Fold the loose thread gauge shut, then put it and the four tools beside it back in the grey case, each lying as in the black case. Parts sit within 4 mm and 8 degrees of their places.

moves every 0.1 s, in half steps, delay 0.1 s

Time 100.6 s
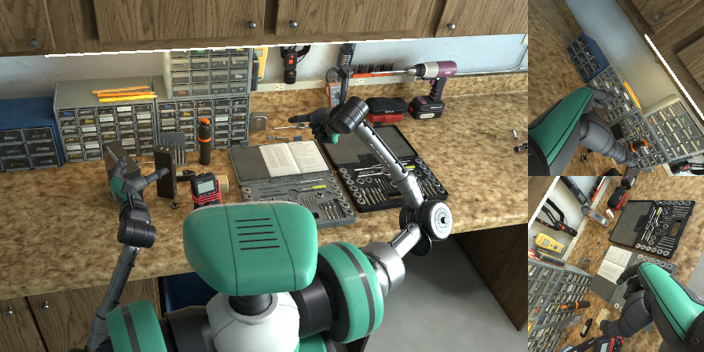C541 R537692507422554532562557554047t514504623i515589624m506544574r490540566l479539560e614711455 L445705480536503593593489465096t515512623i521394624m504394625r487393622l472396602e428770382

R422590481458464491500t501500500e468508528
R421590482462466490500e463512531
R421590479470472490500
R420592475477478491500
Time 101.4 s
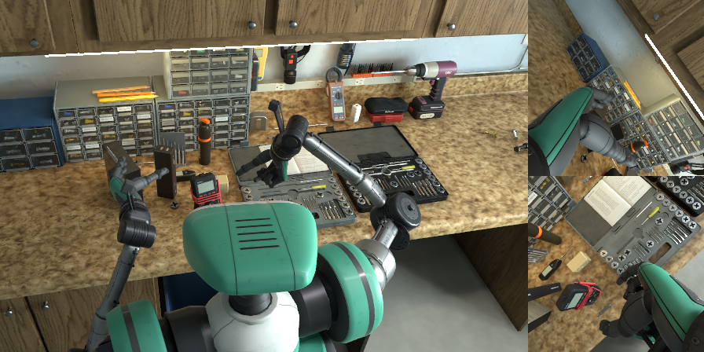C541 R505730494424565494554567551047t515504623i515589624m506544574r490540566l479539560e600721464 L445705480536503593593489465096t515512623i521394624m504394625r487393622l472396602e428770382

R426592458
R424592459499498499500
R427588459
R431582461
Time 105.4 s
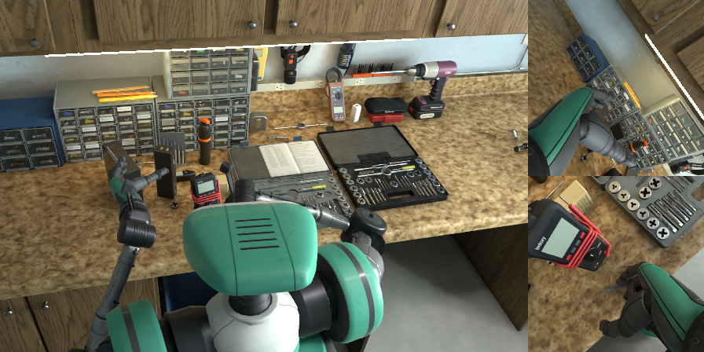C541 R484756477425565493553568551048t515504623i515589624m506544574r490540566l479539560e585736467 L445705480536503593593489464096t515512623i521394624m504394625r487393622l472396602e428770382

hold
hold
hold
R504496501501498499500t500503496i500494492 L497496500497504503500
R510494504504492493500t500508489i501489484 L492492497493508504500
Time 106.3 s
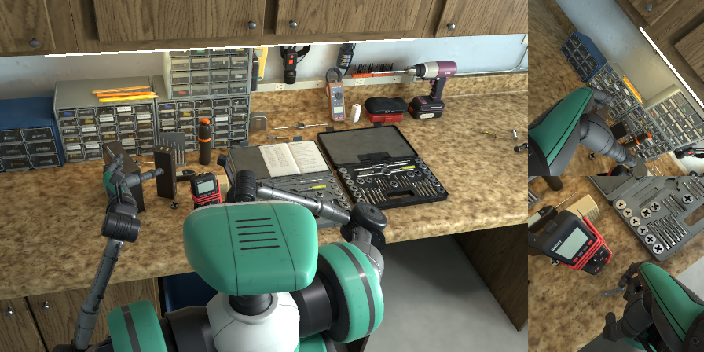C541 R489753479438577486552554566027t516517608i517574608m506544574r490540566l479539560e584731469 L441701477550520584587492451096t515512623i521394624m504394625r487393622l472396602e415761382

R507518502540448461500t501509499i501495500 L442458412464552538500
R504524499540450464500t500501500i500499500e489480508 L441458399466554539500
R497540497540452469500t500501499i501494498m500500498r500500498l500500498e493488504 L445462392471550539500
R493550496537454475500t500497500i500498500m500499500r500500499l500500499e496498501 L451466392475546538500e440422447
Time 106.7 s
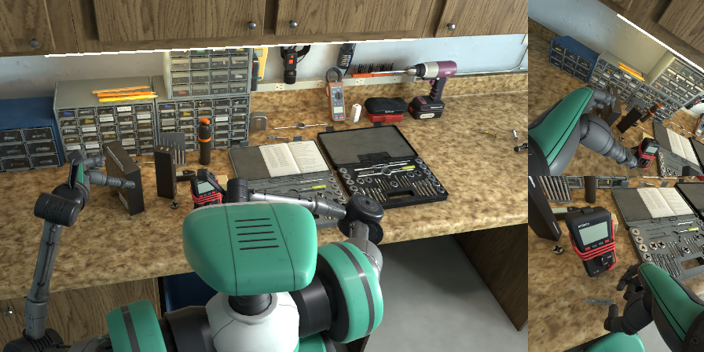C541 R491759480467594494529516594015t517525606i517567607m506544574r490540566l479539560e582727471 L429694455566555551563498422096t515512623i521394624m504394625r487393622l472396602e401746378

R493544496529466483500t501503500r500500501 L458472399481540535500e440418419
R494528497517480492500t500505499i500496499m501500500r500501500 L462476409485534531500e450420406
R497512500509492497500t500501500i500500501m500501500r500500501l500500501 L475482435490524521500e471442427
Rt500501500i500498500 L486490463494514511500e486466457
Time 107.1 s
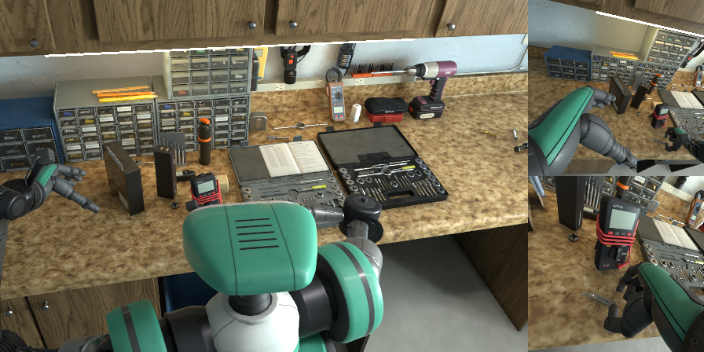C541 R490766480476597503513501599010t517528606i518563607m507543573r490541566l479539559e582728471 L422690437562573530543500410096t515512623i521394624m504394625r487393622l472396602e392731362

Ri499502501 Le496486484
Ri500501500 L499500499499502501500
hold
Ri500501500
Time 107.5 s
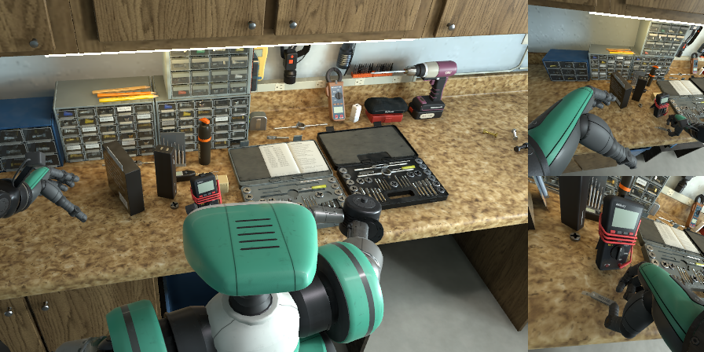C541 R490766480475597503513500599011t517528606i518565608m506544574r490540566l478539560e582728470 L421690435561574527541500409096t515512623i521394624m504394625r487393622l472396602e391729360

hold
R500502497
R499506499
R499510499500502497500
R499510499
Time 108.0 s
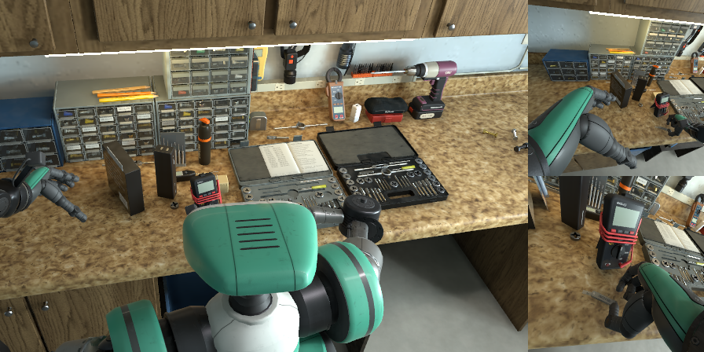C541 R490767480476597503514500599012t517528606i518566608m506544574r490540566l478539560e581729470 L421690435561574527541500409096t515512623i521394624m504394625r487393622l472396602e391729360

R497510497
R499512499
R500512500
R501510501
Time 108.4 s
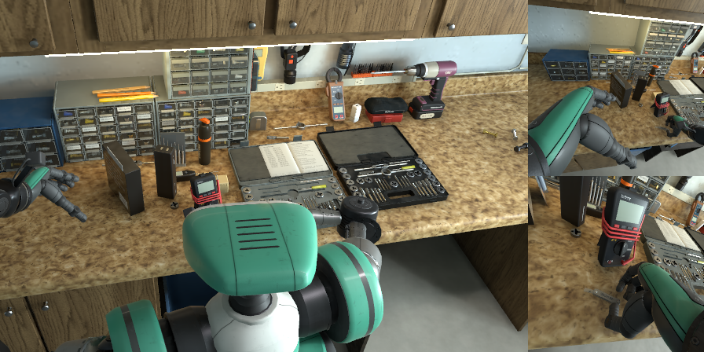C541 R490769480477597503514500599012t517528606i518566608m506544574r490540566l478539560e580730470 L421690435561574527541500409096t515512623i521394624m504394625r487393622l472396602e391729360

R500510500
R500510500
R500510500
R500510500
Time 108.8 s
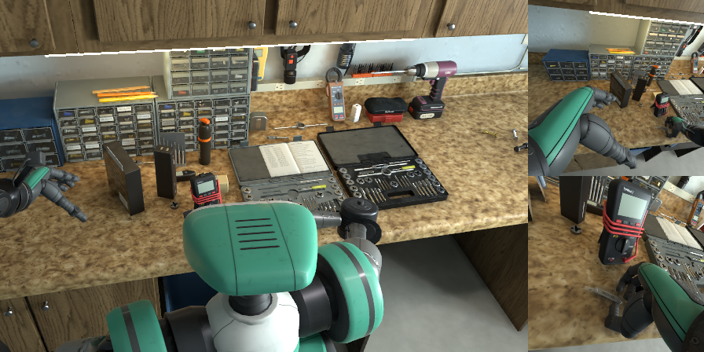C541 R490771480477597503514500599012t517528606i518566608m506544574r490540566l478539560e581731470 L421690435561574527541500409096t515512623i521394624m504394625r487393622l472396602e391729360

R501510499
R500498500
R500498500
Rt499499501
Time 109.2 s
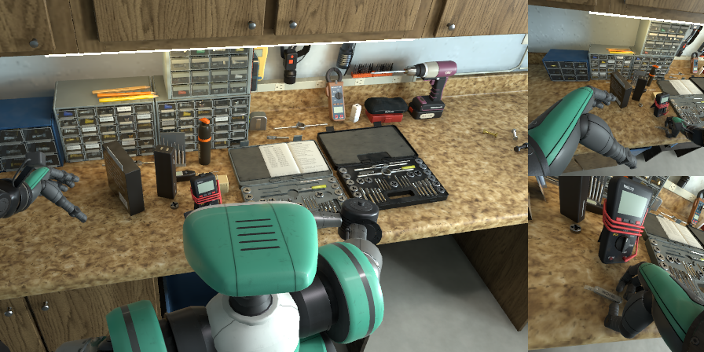C541 R490772480477597503514500599011t518528606i518566608m506544574r490540566l478539560e581731470 L421690435561574527541500409096t515512623i521394624m504394625r487393622l472396602e391729360

hold
hold
hold
Rt500504500i500496500
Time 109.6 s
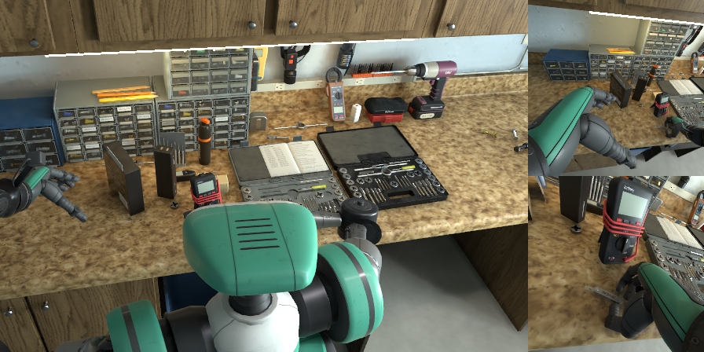C541 R490771480477597503514500599012t517528606i518566608m506544574r490540566l478539560e581731470 L421690435561574527541500409096t515512623i521394624m504394625r487393622l472396602e391729360

Rt500505500i500495500
Ri500495500
Ri501495500
Ri501495500
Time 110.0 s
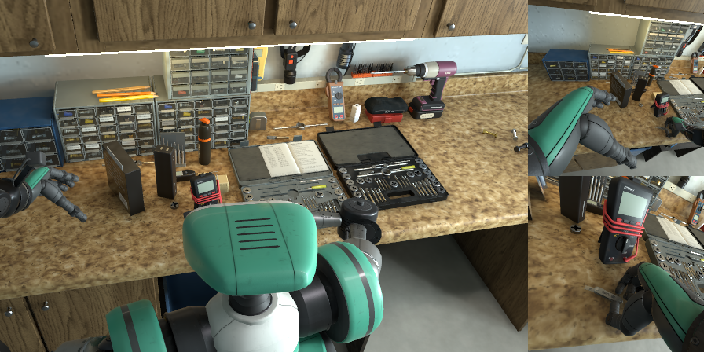C541 R490772480477597503514500599004t517533606i518560608m506544574r490540566l478539560e581731470 L421690435561574527541500409096t515512623i521394624m504394625r487393622l472396602e391729360

Rt500502500i501495500
Rt500503500i500495500
Rt500503500
Rt500500499i500498498r500500499l500500499
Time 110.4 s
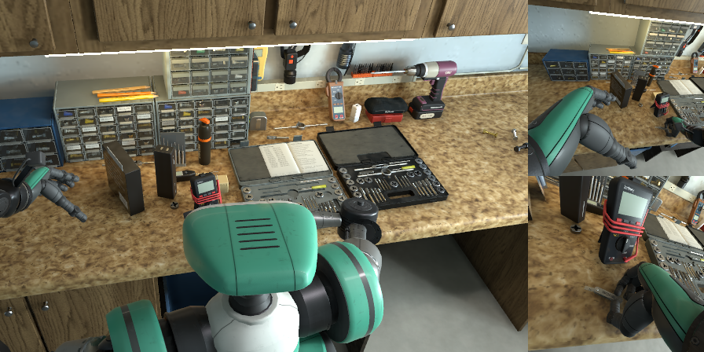C541 R490771480477597503514500599001t517534607i518556609m506544574r490540566l478539560e581731470 L421690435561574527541500409096t515512623i521394624m504394625r487393622l472396602e391729360

R501502499t501502498i501496497m500500497r500500497l501500497
hold
Rt501504498i501496498m500500497r500500497l501501497
R500500500t500504499m500500497r500500497l501500497
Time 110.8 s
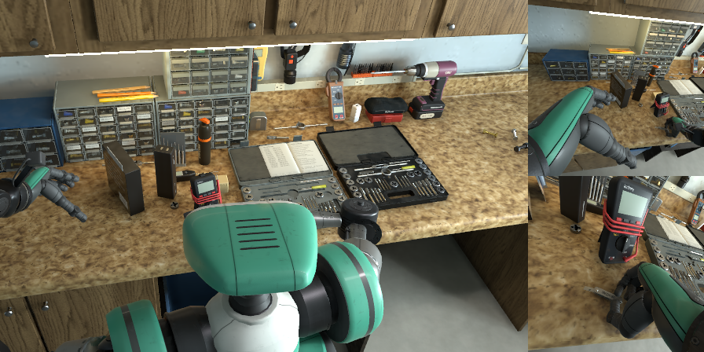C541 R490772480477597503514500599000t518534606i519555608m506544571r490540563l479539557e581731470 L421690435561574527541500409096t515512623i521394624m504394625r487393622l472396602e391729360

Rm500500497r500500497l500500498
Rm500500497r500500497l500500498
hold
R500502500m500500497r500501498l500501498
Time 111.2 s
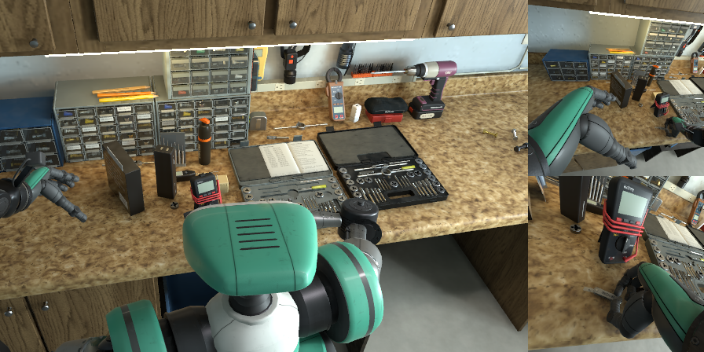C541 R490772480477597503514500599000t518535606i519555608m506544567r490540560l479540554e581731470 L421690435561574527541500409096t515512623i521394624m504394625r487393622l472396602e391729360

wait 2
Rm500501499r500501499l500501499
Li499500500m500510500r500504501
Li497500500m500534493r500524499l501512505
Li495500500m501555471r501558481l504543504
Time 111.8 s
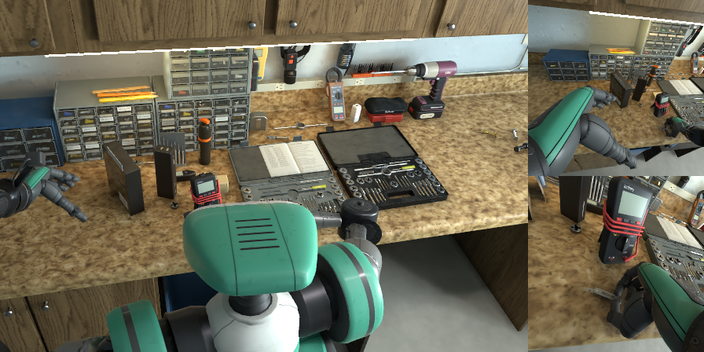C541 R490772480477597503514500599000t518535606i519555607m506545564r490542558l478541552e581731470 L421690435561574527541500409096t515512623i521394624m504400625r488396622l472396602e391729360

Li495500500m502549457r502559455l507563480
Lm502526462r503537450l505549456
Lr501511468l502521458
Lm500502493r501501490l500502477
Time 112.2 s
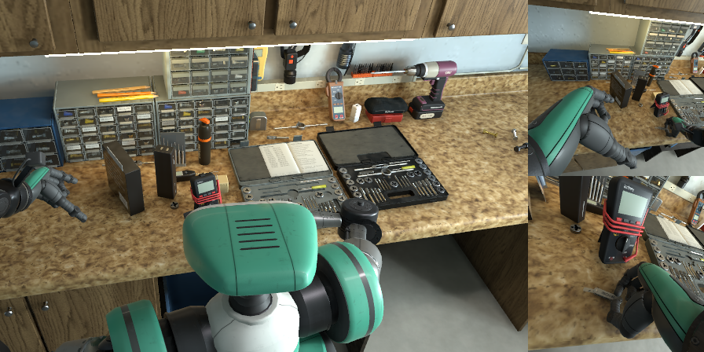C541 R490772480477597503514500599000t518535606i519555607m506545564r490542558l478541552e581731470 L421690435561574527541500409072t515512623i515395624m506456581r490460575l478462574e391729360

Lm500500495r500500494l501500493
Lm500500496r500499495l501499496
hold
hold
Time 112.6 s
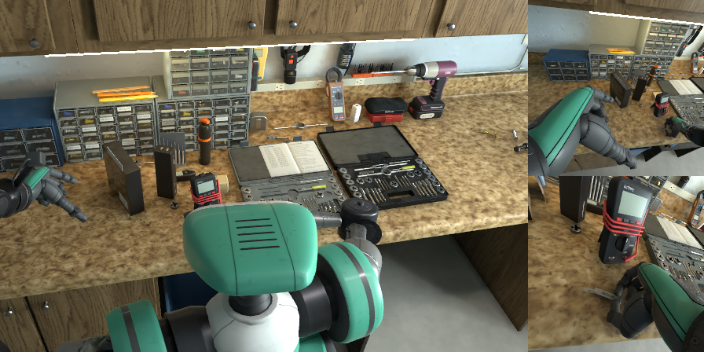C541 R490772480477597503514500599000t518535606i519555607m506545564r490542558l478541552e581731470 L421690435561574527541500409072t515512623i515394624m506456575r490460566l479461560e391729360

hold
hold
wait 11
R500498500 L506502506t500497501i500509502
R500494500 L515508516503502500500t500491502i500515502
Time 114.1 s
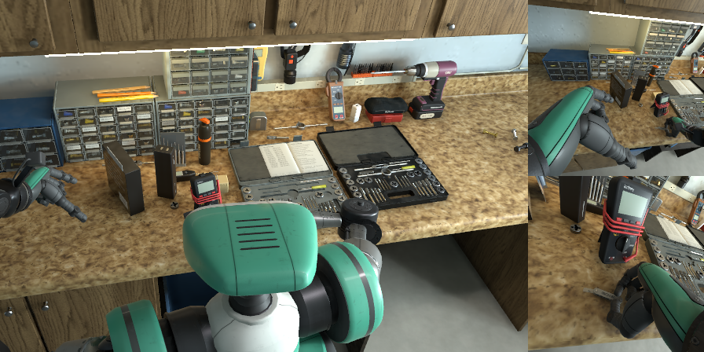C541 R490772480477597503514500599000t518535606i519555608m506545564r490542558l478541552e581731470 L421690435561574527541500409070t515512623i515397624m506456575r490460566l479461559e391729360

R500486500 L538520542506504503500t500489501i500514500
R500476500 L558534569508506503500t500489500i500505500
R501460501 L574542584511506503500i500501500
R501446504500498500500 L579546590513508502500t500493501i500510499m500500499r500500499l500500499
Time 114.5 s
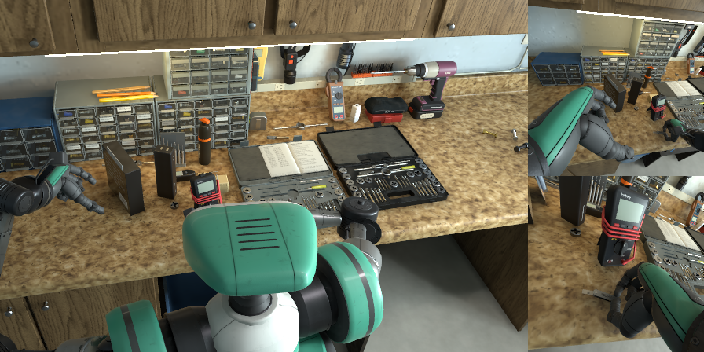C541 R490767480477597503514500599000t517536606i519555607m506545564r490542558l478541552e580730470 L431696447561574529538505407051t515499624i515409625m506456575r490460566l479461559e393733366

R504428516499492499500 L581546589514508503500t500498500i500502499m500500499r500500501l500501500
R510416527499484496500e517456506 L581546592514508503500t500495500i500502500r500500501
R515404541496474493500e531446503 L585546593514506503500t500489500i500506501m500500498r500500498l500500499
R520398553496464490500 L588548596514506503500t500501499i500498499m500500501r500500499l501500500
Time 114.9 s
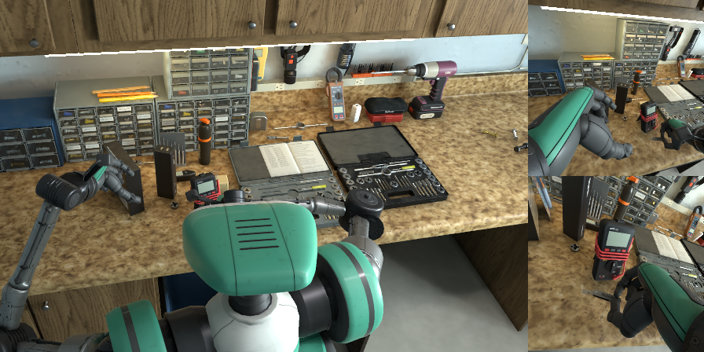C541 R491751484479598500504501600000t517536606i519555607m506545564r490542558l478541552e583722471 L448705466561573531532514406041t515492625i515415625m506456573r490460566l478461559e397738378

R526404558496454487500 L588548593517508503500t498504499m500500501
R532420556497446486500 L586546589517508503500t499506499i500493499r500500501l500500501
R537442553499438482500 L584544586517508503500
R539462551502434482500 L582542585516508502500
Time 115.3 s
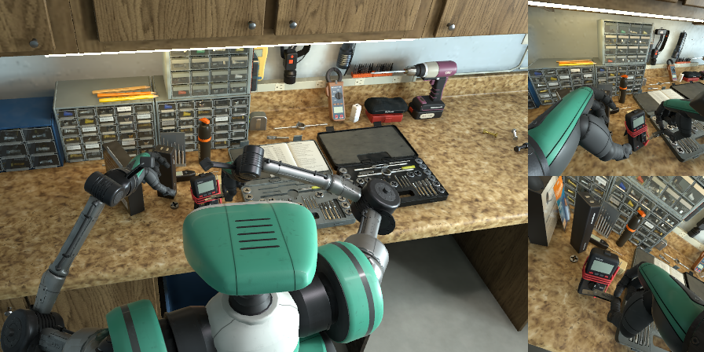C541 R499734497494599492464505593000t517536606i519555607m506545564r490542558l478541552e590714470 L467715486561570535525525406047t514495624i515411624m506456574r490460566l478461560e406744391

R536480551503438483500 L582544585516508502500
R532490550503448486500 L582544585516508502500
R522496540502466490500 L578542583516508502500
R512498524500480494500 L570538577516506502500t501500500
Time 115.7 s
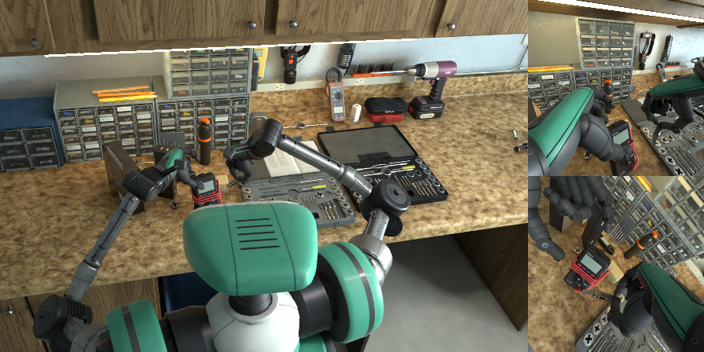C541 R505732505504600493438509578000t517536606i519555607m506545564r490542558l478541552e594714468 L481722501563568538519533408047t514496624i515410624m506456574r490460566l478461560e417748401

R504498510501492499500t501504498i500497499r499501499 L549528553511504500500
L528514529506502500500
hold
L500500503
